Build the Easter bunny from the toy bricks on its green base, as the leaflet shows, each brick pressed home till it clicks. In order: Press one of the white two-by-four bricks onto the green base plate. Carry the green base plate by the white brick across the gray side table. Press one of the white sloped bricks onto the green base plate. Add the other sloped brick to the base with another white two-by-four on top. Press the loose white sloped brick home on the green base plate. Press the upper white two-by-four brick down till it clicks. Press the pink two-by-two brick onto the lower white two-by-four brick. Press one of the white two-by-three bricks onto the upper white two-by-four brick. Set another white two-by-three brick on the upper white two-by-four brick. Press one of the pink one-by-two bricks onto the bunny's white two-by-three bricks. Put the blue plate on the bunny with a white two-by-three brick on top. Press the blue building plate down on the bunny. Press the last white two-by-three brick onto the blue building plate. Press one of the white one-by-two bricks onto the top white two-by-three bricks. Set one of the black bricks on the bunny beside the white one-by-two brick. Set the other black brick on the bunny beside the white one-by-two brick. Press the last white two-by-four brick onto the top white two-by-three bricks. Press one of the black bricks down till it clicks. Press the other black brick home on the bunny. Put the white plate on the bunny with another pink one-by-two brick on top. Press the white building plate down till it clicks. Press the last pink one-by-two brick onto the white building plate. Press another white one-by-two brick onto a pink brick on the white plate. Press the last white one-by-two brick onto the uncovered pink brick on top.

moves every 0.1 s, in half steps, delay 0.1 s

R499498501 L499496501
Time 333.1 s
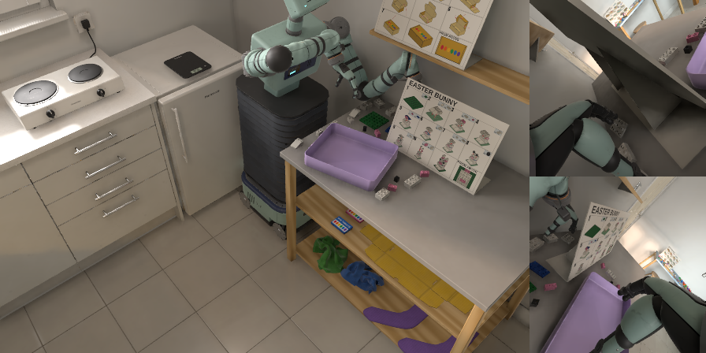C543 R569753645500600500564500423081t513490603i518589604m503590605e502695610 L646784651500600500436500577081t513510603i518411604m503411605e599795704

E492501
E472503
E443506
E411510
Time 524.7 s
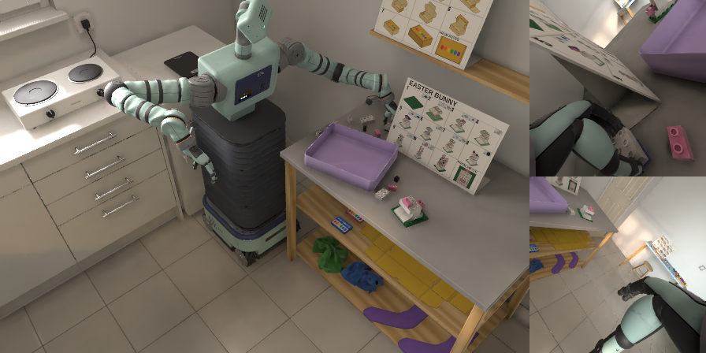C543 R436764542500600500576500435081t513490603i518589604m503590605e358718600 L624808654501600501424500565042t513496605i518442605m504441605e571785730

L449446523500482500500
L435440511500482500500
L430440493500484502500e518472501
L434446470500486502500e533468476
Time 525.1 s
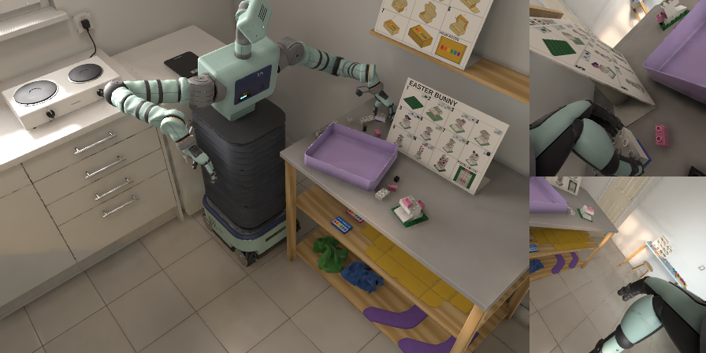C543 R435764543500600500576500435081t513490603i518589604m503590605e358718600 L611796658501600500416501554042t513496605i518442605m504441605e571781737

L443456449500490502500e544464456
L456466426500494502500e549470429
L467476410e544482408
L472480403e534490397
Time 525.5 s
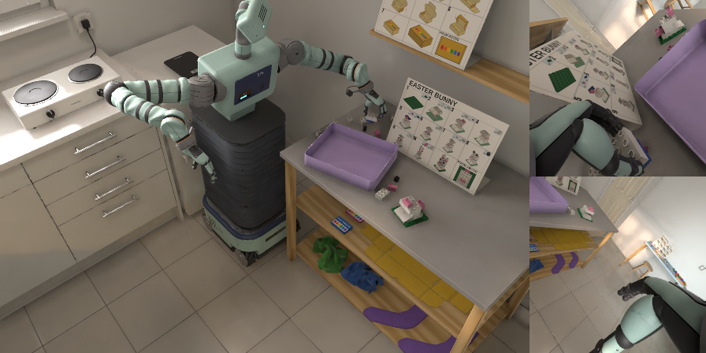C543 R435764542500600500576500435081t513490603i518589604m503590605e358718600 L600788645501600500412500548042t513496605i518442605m504441605e579774727

L470480402e525492391
L470480402e515494390
L471480399e504494390
L472482401e496494391
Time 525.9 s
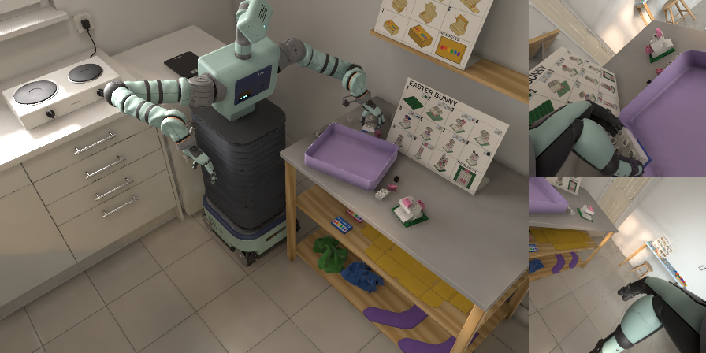C543 R435764542500600500576500435081t513490603i518589604m503590605e358718600 L593784622500600501412500548042t513496605i518442605m504441605e584772704

L470482404e489494396
L473484407
L476484415
L480488438
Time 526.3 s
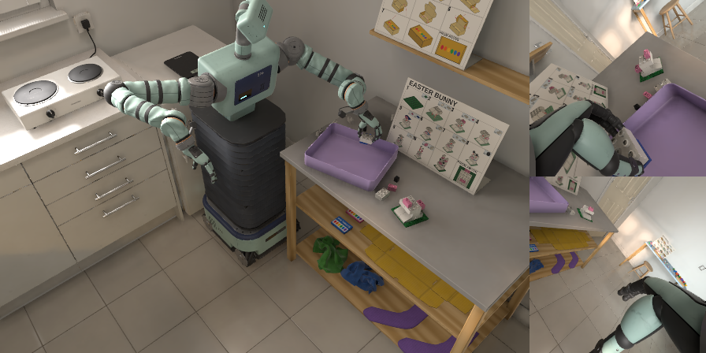C543 R435764542500600500576500435081t513490603i518589604m503590605e358718600 L587781601500600501412500548042t513496605i518442605m504441605e582769681

L486490462
L493494483
hold
hold
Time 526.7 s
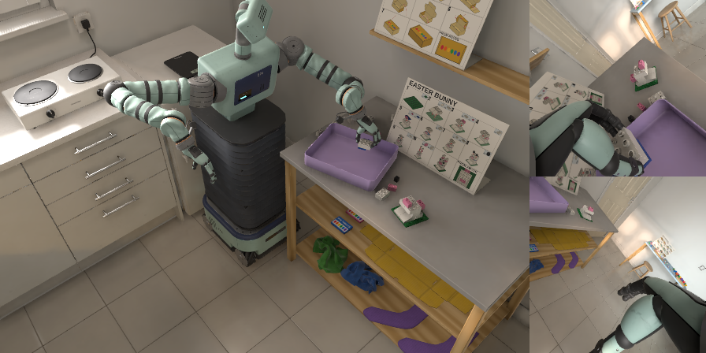C543 R435764542500600500576500435081t513490603i518589604m503590605e358718600 L584780593500600500412500548042t513496605i518442605m504441605e579767671

hold
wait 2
L501496504
L503498506
hold
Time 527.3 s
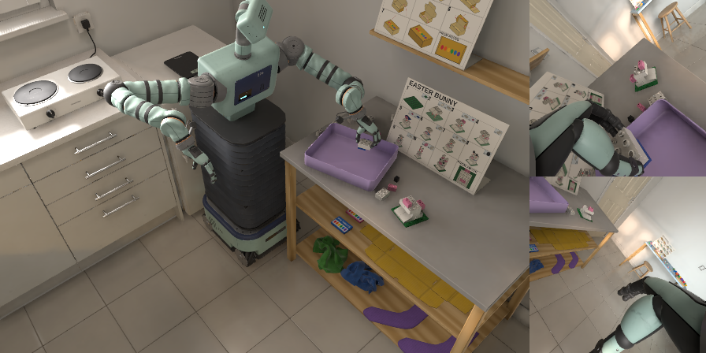C543 R435764542500600500576500435081t513490603i518589604m503590605e358718600 L584780593500600500413500548042t513496605i518442605m504441605e579768671

hold
hold
B500499502
B501493508
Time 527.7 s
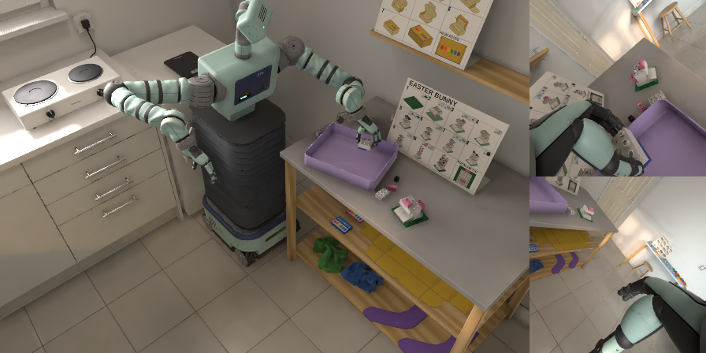C543 R435764542500600500576500435081t513490603i518589604m503590605e358718600 L585780594500600500413500548042t513496605i518442605m504441605e579768671

L498496502 B502486517
B503479527
B504472536
B505465544
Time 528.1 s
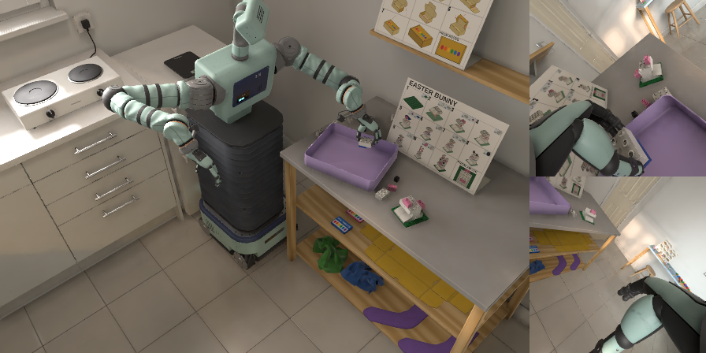C543 R440764536500600500580500440081t513490603i518589604m503590605e358718591 L586780597500600500410500543042t513496605i518442605m504441605e576768673

B506459551
B507454557
B509449563
B510445569
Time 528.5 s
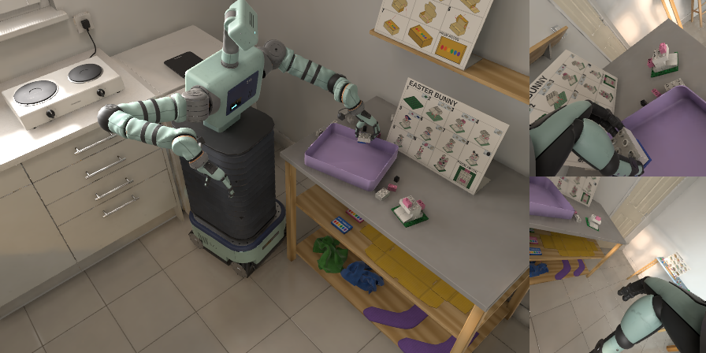C543 R452764521500600500589500454081t513490603i518589604m503590605e362718563 L585780605500600500404500527042t513496605i518442605m504441605e564768678

B510442573
B511440576
B512438578
B511437579
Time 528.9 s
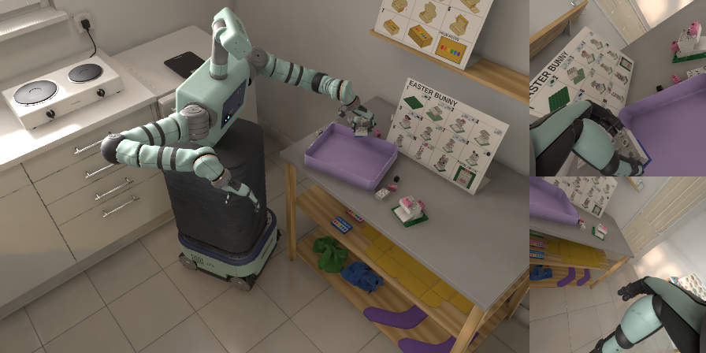C543 R473764502500600500597500476081t513490603i518589604m503590605e375718524 L583780615500600500400500504042t513496605i518442605m504441605e546768682

B511437579
B511439578
B511441575
B510443571
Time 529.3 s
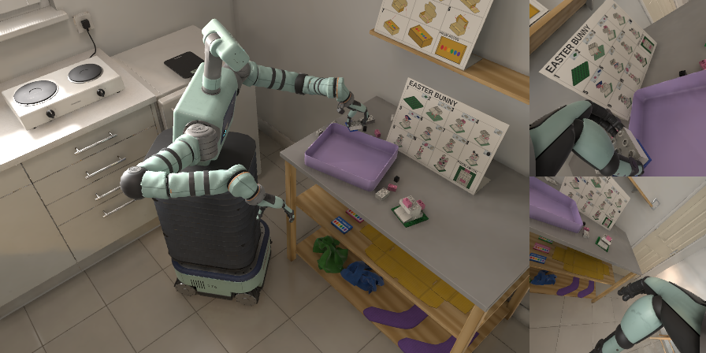C543 R499764489500600500600500500081t513490603i518589604m503590605e399718487 L579780625500600500402500480042t513496605i518442605m504441605e526768681

B510446567
B509451562
B507456556
B506461549
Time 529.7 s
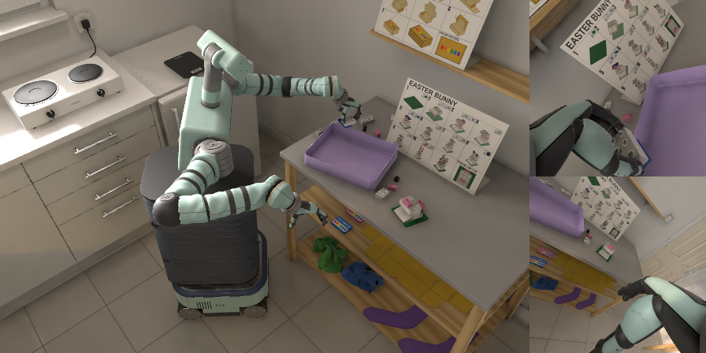C543 R523765483500600500598500521081t513490603i518589604m503590605e426718460 L574780633500600500408500460042t513496605i518442605m504441605e510768677

L496496504500500500500 B505467541
B504474532
B502481523
B501489515
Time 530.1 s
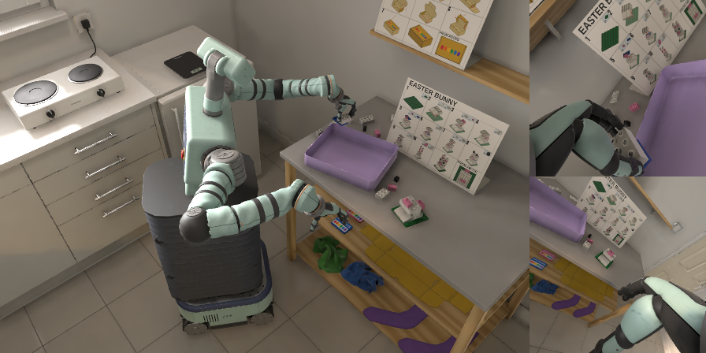C543 R537765482500600500595500532081t513490603i518589604m503590605e446718446 L570780636500600500413500450042t513496605i518442605m504441605e501768673

B501495506
B506494495
B514486484
B523477475
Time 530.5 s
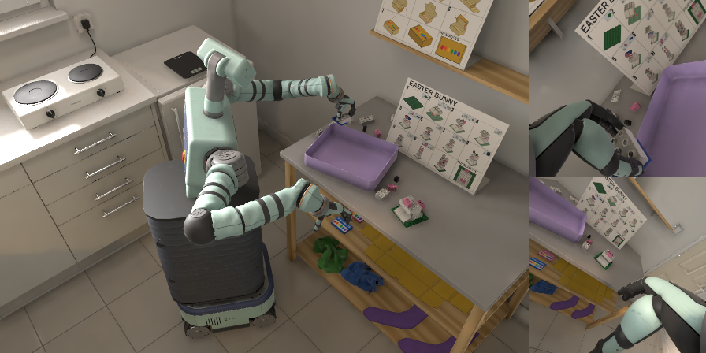C543 R539763481500600500595500532081t513490603i518589604m503590605e450718443 L571779635501600500414500449042t513496605i518442605m504441605e500768670

B531469467
B537462461
B540458458
B540458457
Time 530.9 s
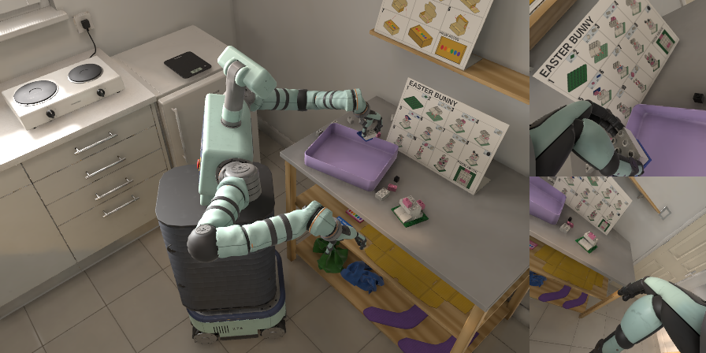C543 R547765456500600500598500522081t513490603i518589604m503590605e453718430 L595780606500600500409500459042t513496605i518442605m504441605e525768651

L493494502 B537461460
B533466465
B526474472
B517483482
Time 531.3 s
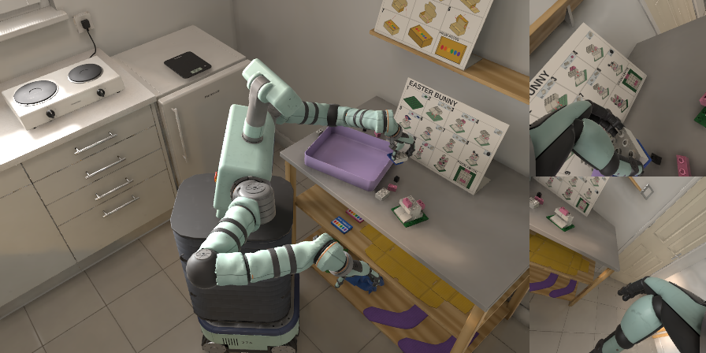C543 R550765428500600500599500511081t513490603i518589604m503590605e454718414 L616780571500600501405500470042t513496605i518442605m504441605e553768624

B508492492
hold
hold
hold
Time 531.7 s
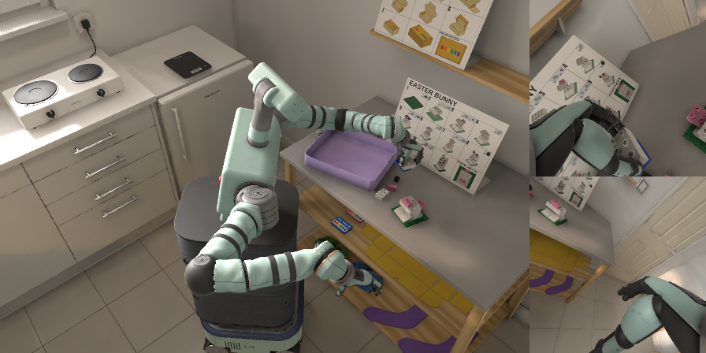C543 R550764423500600500600500508081t513490603i518589604m503590605e454718409 L619780566500600500404500472042t513496605i518442605m504441605e560768617

hold
hold
hold
hold
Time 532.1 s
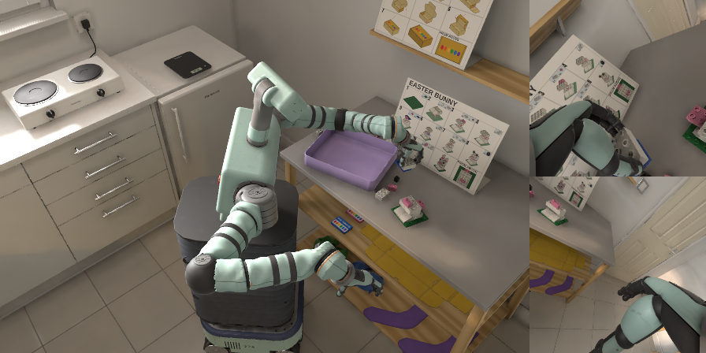C543 R551765423500600500600500508081t513490603i518589604m503590605e454718409 L619780565500600500404500472042t513496605i518442605m504441605e560768616

hold
hold
hold
hold
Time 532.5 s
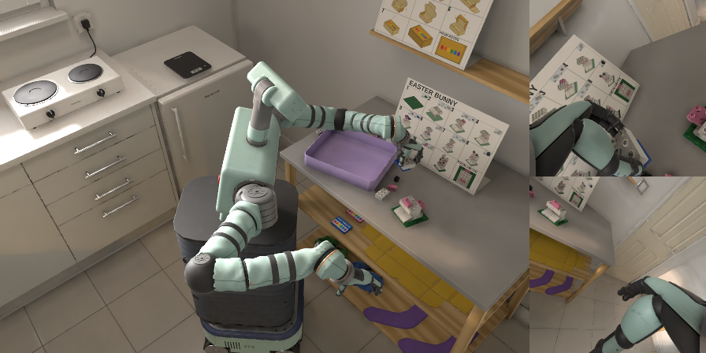C543 R550764423500600500600500508081t513490603i518589604m503590605e454718409 L619780565500600500404500472042t513496605i518442605m504441605e560768616

Le505480511
L497496500e509444531
Le509420539
Le507412535
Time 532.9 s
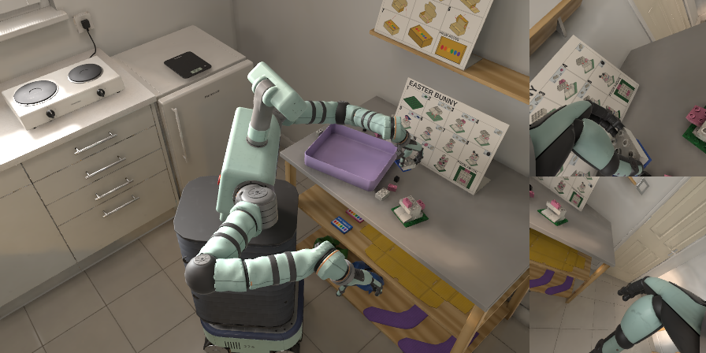C543 R550764423500600500600500508081t513490603i518589604m503590605e454718409 L619780565500600501404501472042t513496605i518442605m504441605e561762620

Le505412524
Le503414517
Le500414510
Le499418502
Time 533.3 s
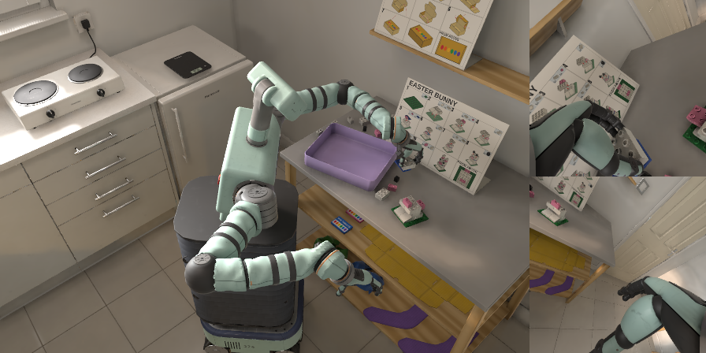C543 R550764423500600500600500508081t513490603i518589604m503590605e454718409 L619780565500600501404501472042t513496605i518442605m504441605e562742625

Le497420493
Le495424489
Le494422481
L498496503e494438481
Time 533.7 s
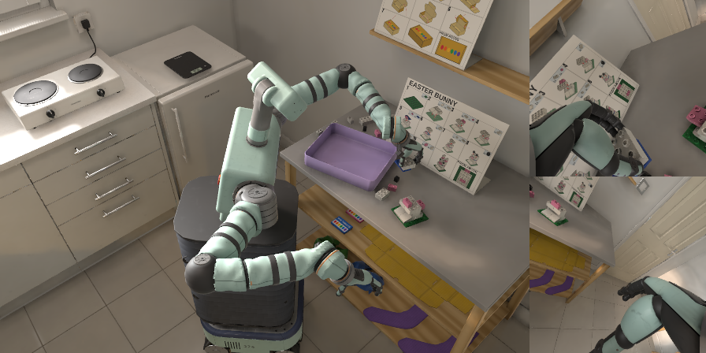C543 R550764423500600500600500508081t513490603i518589604m503590605e454718409 L619780565500600500404500472042t513496605i518442605m504441605e562724625

Le498474489
hold
hold
hold
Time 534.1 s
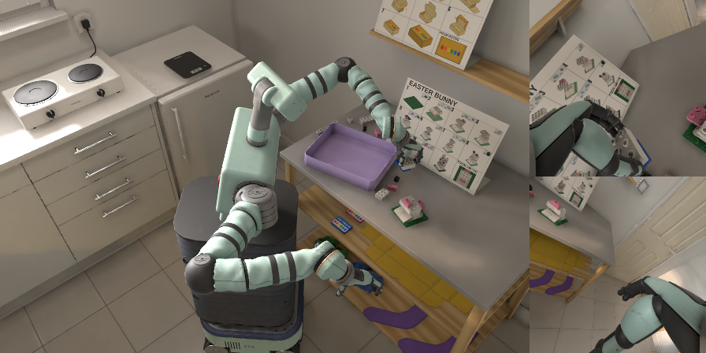C543 R550764423500600500600500508081t513490603i518589604m503590605e454718409 L619780565500600500404500472042t513496605i518442605m504441605e561716622

hold
L499498487
L503500472500498500500
L509504447500496500500
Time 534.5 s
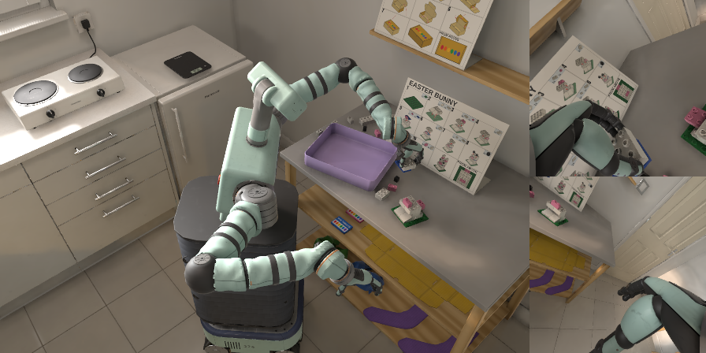C543 R550764423500600500600500508081t513490603i518589604m503590605e454718409 L619780563500600500404500472042t513496605i518442605m504441605e561716621

L512508422500494500500
L515510405502492501500
L516510400504492501500
L512514412506494502500
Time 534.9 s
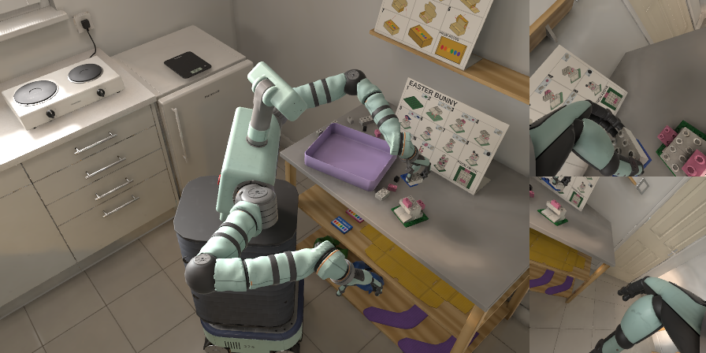C543 R550764423500600500600500508081t513490603i518589604m503590605e454718409 L622783545498600502406499467042t513496605i518442605m504441605e567718605

L508516434503496502500
L504514461502498501500
L502512484
hold
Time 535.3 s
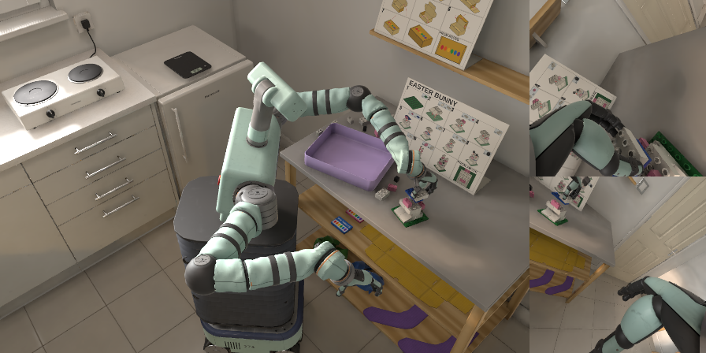C543 R550764423500600500600500508081t513490603i518589604m503590605e454718409 L624787532496600505407498464042t513496605i518442605m504441605e569723587

hold
hold
L496504499501500498500
L497514498
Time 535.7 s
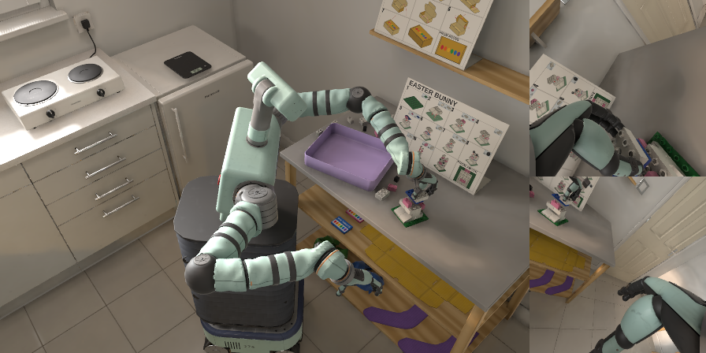C543 R550764423500600500600500508081t513490603i518589604m503590605e454718409 L624787532497600505407499464042t513496605i518442605m504441605e569723586

L498520499
L496520502
L495516504
L496510502
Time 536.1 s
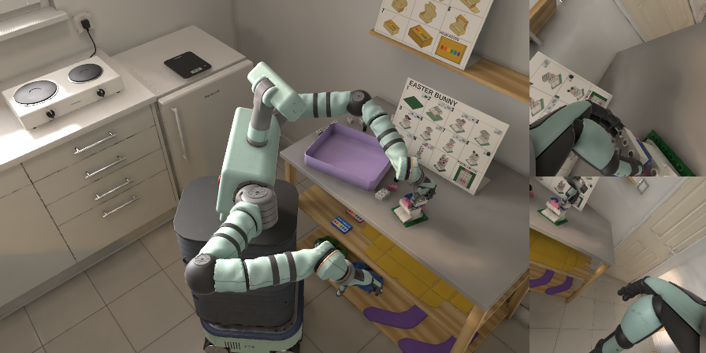C543 R550764423500600500600500508081t513490603i518589604m503590605e454718409 L624792531497600505407499464042t513496605i518442605m504441605e569726585

hold
hold
L497506500t503468495i498520493m501511496
L497514500t503465493i498522492m501512495
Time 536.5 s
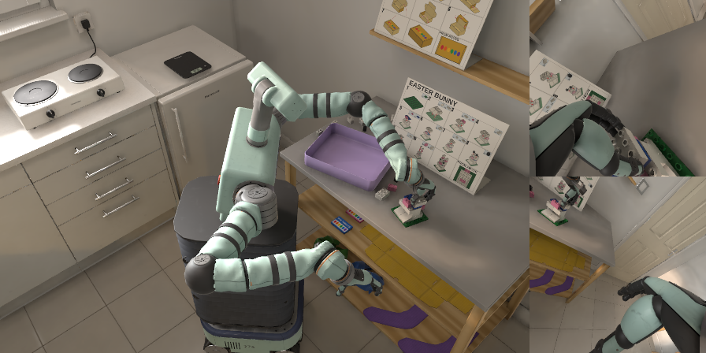C543 R550764423500600500600500508081t513490603i518589604m503590605e454718409 L624793531497600505407499464042t513496605i518442605m504441605e569727585

L496520502
L498522503m500512496
L496518502t503464493i501521493
L496516502t502465493i501522492m499511497
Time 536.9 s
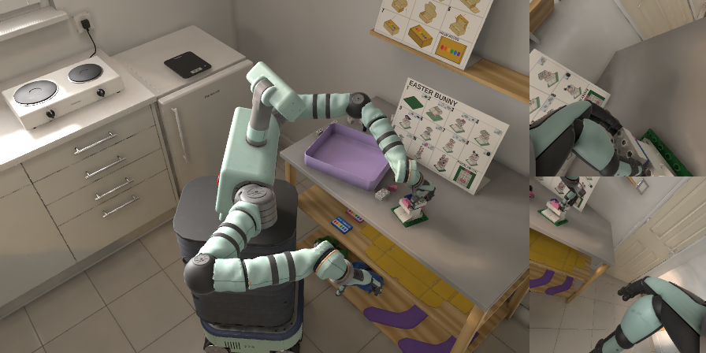C543 R550764423500600500600500508081t513490603i518589604m503590605e454718409 L624795531498600505407500464042t513496604i516442605m504442604e569728584

L496508502
L496498502
L496498502
hold
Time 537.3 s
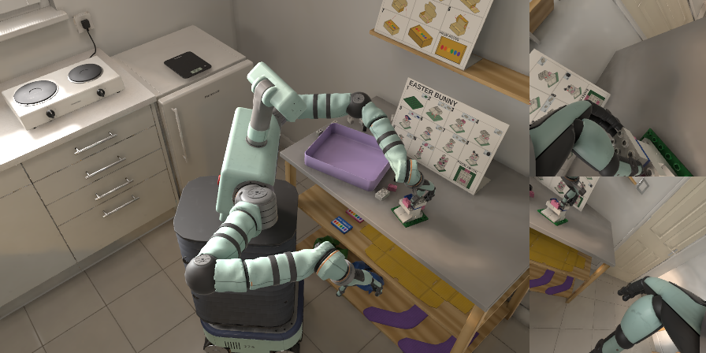C543 R550765423500600500600500508081t513490603i518589604m503590605e455718409 L624795531497600505407499464042t513496604i517442605m503442605e569728584

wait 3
Lt501478498i500514496m500507498
L497500500t500496500i500502500m500501500
Lt500501500i500499500m500499500
Lt500501500i500499500m500498500
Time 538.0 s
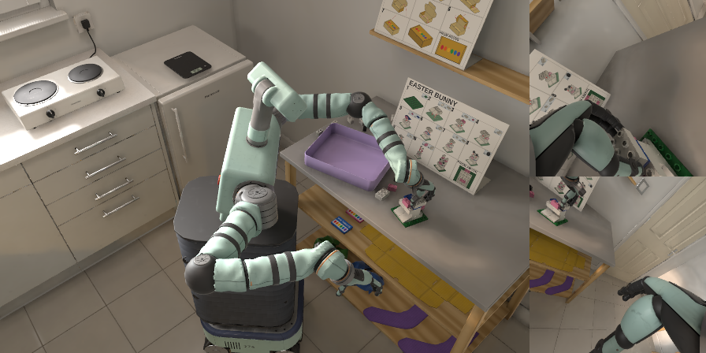C543 R550764423500600500600500508081t513490603i518589604m503590605e454718409 L624795531497600505407499464044t513497604i517441605m503441605e569728584

Lt500501500i500498500m500498500
L499492502t500502500i500498500m500498500
L499466502t500505500i500489500m500490500e497480498
L492444504t500503500i500487500m500488500e495464504
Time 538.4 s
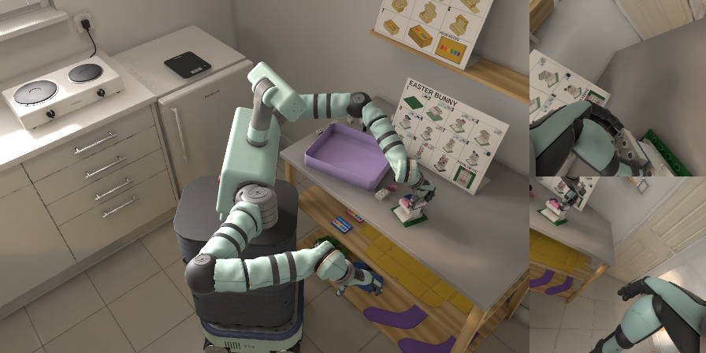C543 R550764423500600500600500508081t513490603i518589604m503590605e454718409 L624794531497600505407499464049t513500604i517438605m503438605e569728584

L466458510497500498500t500499500
L441482517495500496500t500495500
L430494521494498498500t500494500i501499500
L433498521494498498500t500495500
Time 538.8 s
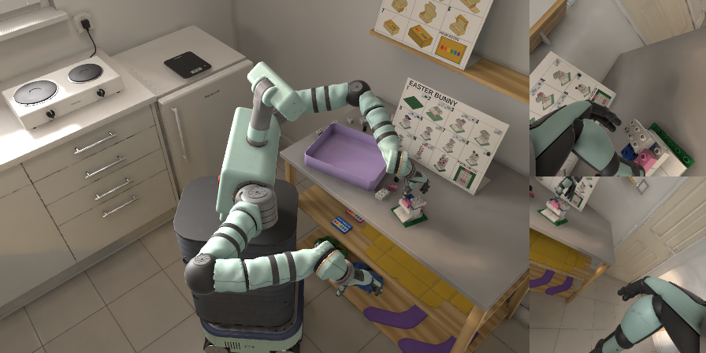C543 R550764423500600500600500508081t513490603i518589604m503590605e454718409 L615787533499600502407500464060t513499604i517426605m503427605e568719590

L459500512496500499500m501499500
L486504505
L498530503
L499556502
